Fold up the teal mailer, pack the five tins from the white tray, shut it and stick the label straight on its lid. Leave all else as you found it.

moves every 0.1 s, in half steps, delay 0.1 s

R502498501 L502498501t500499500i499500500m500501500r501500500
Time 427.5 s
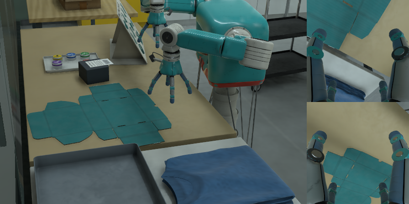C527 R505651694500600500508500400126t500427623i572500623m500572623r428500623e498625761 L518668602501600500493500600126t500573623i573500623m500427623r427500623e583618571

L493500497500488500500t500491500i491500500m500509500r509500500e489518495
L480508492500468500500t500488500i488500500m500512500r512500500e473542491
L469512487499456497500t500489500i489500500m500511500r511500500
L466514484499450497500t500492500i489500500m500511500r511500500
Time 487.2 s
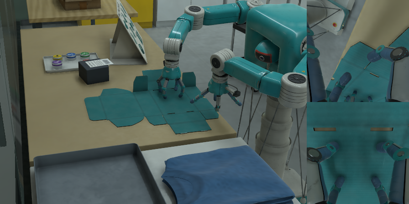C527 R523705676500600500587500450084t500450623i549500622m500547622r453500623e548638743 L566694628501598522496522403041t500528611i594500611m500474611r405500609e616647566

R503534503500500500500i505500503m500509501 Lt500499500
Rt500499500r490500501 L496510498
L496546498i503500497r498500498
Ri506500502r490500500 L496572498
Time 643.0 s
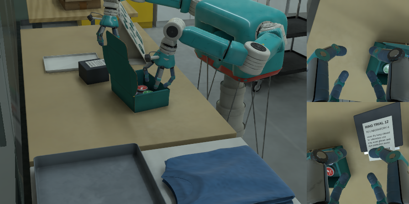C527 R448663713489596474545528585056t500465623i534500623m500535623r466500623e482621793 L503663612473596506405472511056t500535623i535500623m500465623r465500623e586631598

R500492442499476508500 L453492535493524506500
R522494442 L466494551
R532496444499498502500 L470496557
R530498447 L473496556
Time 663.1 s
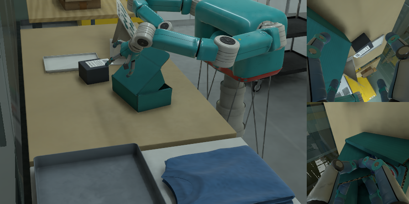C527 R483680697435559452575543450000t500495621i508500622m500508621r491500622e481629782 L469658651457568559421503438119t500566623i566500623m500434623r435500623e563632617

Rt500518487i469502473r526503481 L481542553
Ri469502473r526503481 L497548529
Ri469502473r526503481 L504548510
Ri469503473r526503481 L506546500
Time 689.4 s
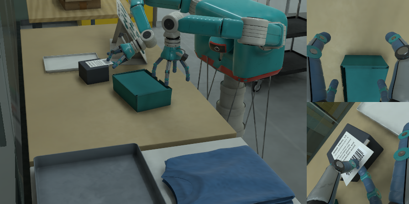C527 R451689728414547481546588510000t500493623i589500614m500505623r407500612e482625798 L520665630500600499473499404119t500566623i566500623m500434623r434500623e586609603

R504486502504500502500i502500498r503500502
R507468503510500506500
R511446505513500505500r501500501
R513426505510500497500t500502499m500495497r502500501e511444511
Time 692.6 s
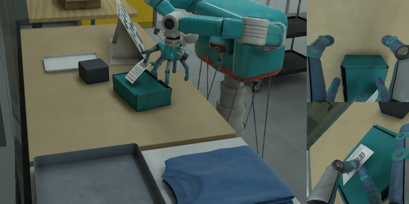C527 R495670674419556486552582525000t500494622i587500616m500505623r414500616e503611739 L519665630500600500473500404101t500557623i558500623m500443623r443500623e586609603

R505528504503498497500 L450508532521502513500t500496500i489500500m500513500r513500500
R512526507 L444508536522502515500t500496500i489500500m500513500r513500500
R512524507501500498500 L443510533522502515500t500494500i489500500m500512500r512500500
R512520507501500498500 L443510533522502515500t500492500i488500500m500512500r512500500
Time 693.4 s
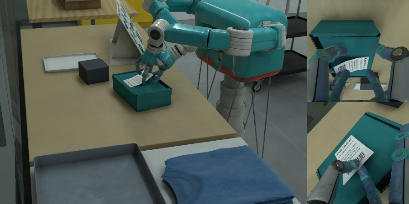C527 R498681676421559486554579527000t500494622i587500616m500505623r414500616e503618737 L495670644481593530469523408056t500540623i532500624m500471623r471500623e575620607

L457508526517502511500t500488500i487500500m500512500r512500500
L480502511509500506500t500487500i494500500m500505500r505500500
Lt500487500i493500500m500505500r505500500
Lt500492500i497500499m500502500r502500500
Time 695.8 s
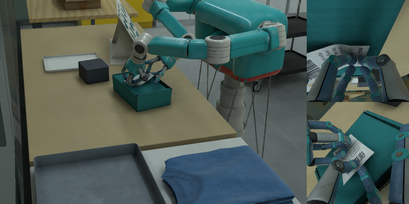C527 R498681676421559486555579527000t500494622i587500616m500505623r414500616e503619737 L479686666474588539467530411012t500511620i511500621m500485623r485500623e560633621

Lt500507504i506500503
Lt500508505i507500504
Lt500510505i508500504
Rt500501500i503500498m500496498 Lt500511505i509500504
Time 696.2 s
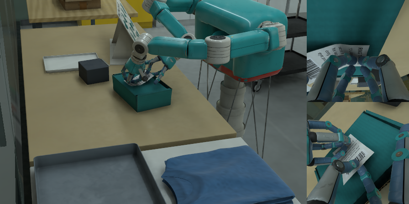C527 R498682676421559486555579527000t500494622i587500616m500505623r414500616e503619737 L479686666474588539467530410012t500510621i511500621m500485623r485500623e560633621

R498494499i501500499m500499499 Li510500505
R498490499t500499500i501500500m500501500 Lt500513506
R498490499t500498500m500502500 Lt500514506i511500505
R500490500t500496500i499500501m500503500 Lt500515506i512500505
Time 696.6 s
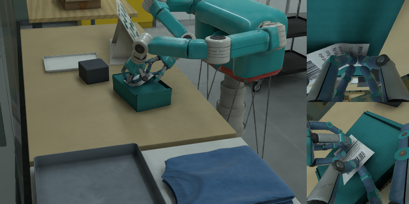C527 R498681676421559486555579527000t500494623i588500615m500506624r414500616e503618737 L479686666474588539467530410013t500511621i511500622m500485623r485500623e560633621

R507490503t500495500m500504500 Lt500515506i513500505
R514492508t500493500i505500497m500510499r495500497 Lt500516506i514500505
R523494514t500494500i507500494m500508497r494500496 Lt500517507i515500506
R530492517i507500494m500506497r493500495 Lt500517506i514500505
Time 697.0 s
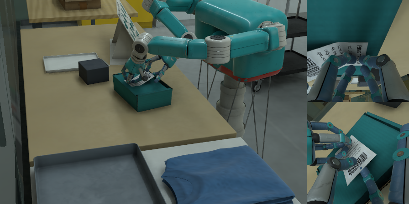C527 R499680677421559486554579527015t500487623i588500615m500516625r412500614e503618738 L479686667475588540467531411014t500512622i513500622m500485623r485500623e560633621

R538492518i506500495m500502496r494500495 Lt500518506i514500505
R543490517i506500495m500499496e515478491 Li514500505
R530490512r497500498e514476493 Lt500517505
Rm500498498r498500499
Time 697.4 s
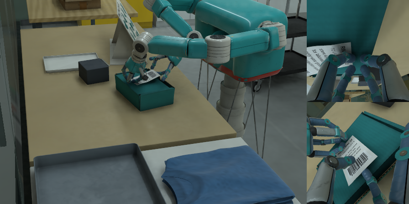C527 R506679680420559486554580527021t500485623i592500612m500519622r405500609e504616737 L479685667474588540467530411016t500515623i515500623m500485623r485500623e560633621

Ri503500497m500498500
Ri503500497
Rm500498501
Rm500498501
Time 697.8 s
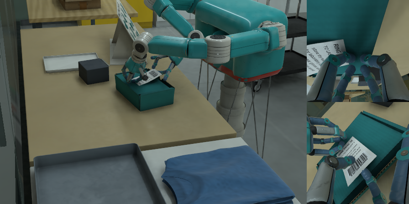C527 R506679680421559486555579527019t500484623i594500611m500517621r404500608e505615736 L479685667474588540467530411016t500515623i515500623m500485623r485500623e560633621

Rm500498501
Rm500499501 Li513500504
R499500497m500499501
Lt500516505
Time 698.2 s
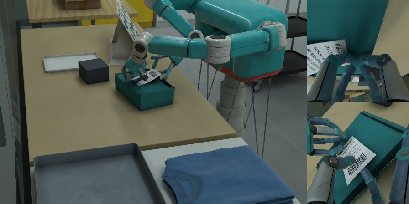C527 R506679680421559486555579527018t500484623i594500611m500516623r404500609e505615736 L479685667474588540467530411016t500515623i515500623m500485623r485500623e560633621

Rm500500501
hold
hold
Li514500505
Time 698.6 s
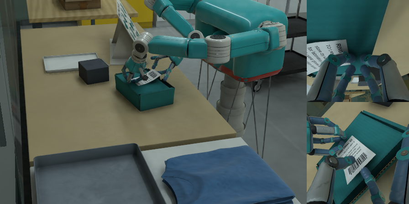C527 R506679680421559486555579527018t500485623i594500611m500516624r404500609e505615736 L479685667474588540467530411016t500515623i515500623m500485623r485500623e560633621

Rm500498500
Rt500504500m500499499 L502506494t500515505
L502482494500500500500
Rt500504500 L509466482
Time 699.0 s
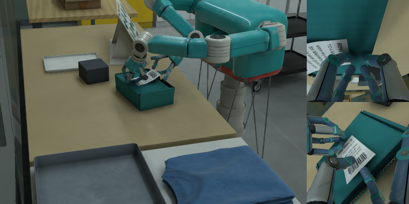C527 R506679680421559486555579527015t500486623i594500611m500515623r404500609e505615736 L479685667475588539467530411020t500518624i518500625m500485623r485500623e560632621

R500496500t500504500 L524462467t500507502i507500502
Rt500504500 L535462456500500500500t500492498i492500498
Rt500504500 L537468450t500488496i488500496
Rt500504500 L536470450t500489496i489500496
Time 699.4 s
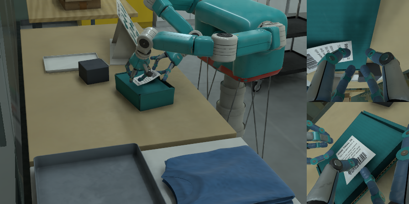C527 R505679680421559486555579527010t500491623i594500611m500515623r404500609e505615736 L484678659474588539467530411026t500524627i524500627m500485623r485500623e565629615

Rt500504500 L537472450t500494497
Rt500504500 L528478464t500497499
Rt500502498i502500499m500496498r501500501 L513488484
Ri499500500m500495498r503500502
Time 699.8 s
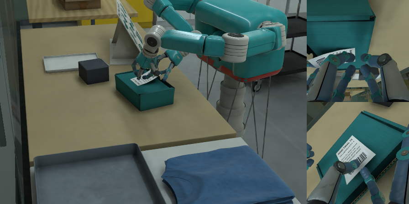C527 R506679680421559486555579527005t500496623i594500611m500515623r404500609e505615736 L490673651474588540467530411017t500516623i516500624m500485623r485500623e572626608

Rt500501499i498500501m500495499r504500503
Ri496500503m500497499r503500503
Ri496500503r505500504
Rr505500504
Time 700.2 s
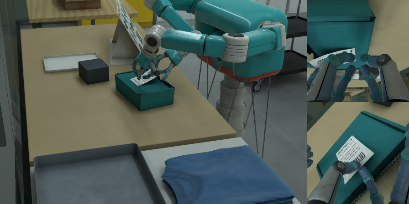C527 R505679680421559486555579527000t500497622i591500612m500510621r407500612e505615736 L490673651475588540467531411017t500515623i516500624m500485623r485500623e573626608

R506496502i496500503m500499500r503500502
Rr502500501
Rr502500501
hold
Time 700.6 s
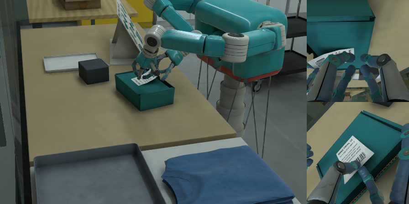C527 R506679680421559486555579527000t500497622i587500615m500510621r412500615e505615736 L490673651475588540467531411017t500515623i516500624m500485623r485500623e573626608

hold
hold
hold
hold
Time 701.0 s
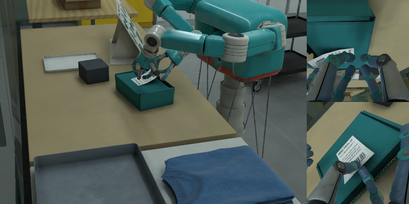C527 R506679680421559486555579527000t500497622i587500616m500510621r413500615e505615736 L490673651475588540467531411017t500515623i516500624m500485623r485500623e572626608

R496488498501500498500
R491476496
R488470493501500498500
R488472493501500498500
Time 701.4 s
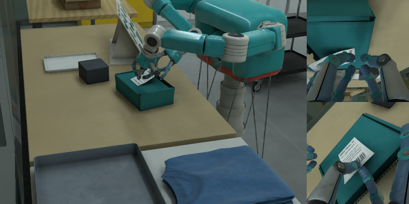C527 R505676679421560487555578528000t500497622i587500616m500510621r413500615e504613737 L490673651475588540467531411017t500515623i516500624m500485623r485500623e572626608

R486472492501500498500
R486472492501500498500
R486472492502500496500
R484474491
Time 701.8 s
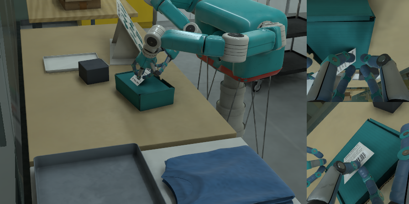C527 R501671678423562487557577528000t500497622i587500616m500510621r413500615e504610739 L490673651475588540467531411017t500515623i516500624m500485623r485500623e572626608

R484476491503500499500
R486476492503500499500
R491476494
R494478498
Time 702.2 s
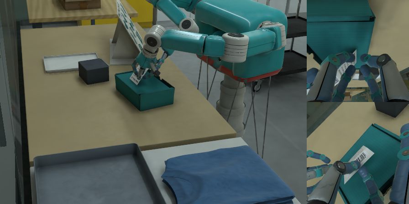C527 R498666676424563488558576530000t500497622i587500616m500510621r413500615e503608741 L490673651475588540467531411017t500515623i516500624m500485623r485500623e573626608

R496478498
R498480499
R500486500
hold
